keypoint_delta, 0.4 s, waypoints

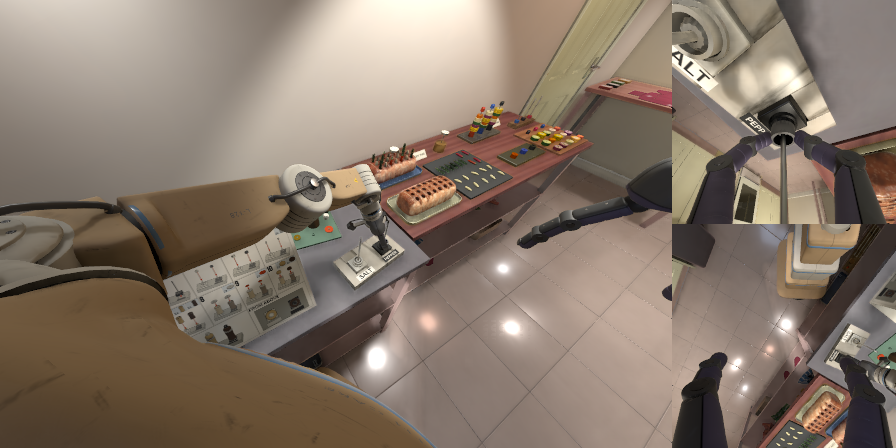R 323 240 148, 0 100 0, -87 0 50, 126, tips 0 -74 146, 0 74 147. L 161 609 466, 37 93 4, -12 0 99, 22, tips 0 19 145, 0 -20 146. Base. Head 30 48. Camera 678, 0 75 67, 100 0 0

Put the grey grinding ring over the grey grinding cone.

R500500500501500500501500500 L499504500502499484497499513t500477489i500536481 B500500500
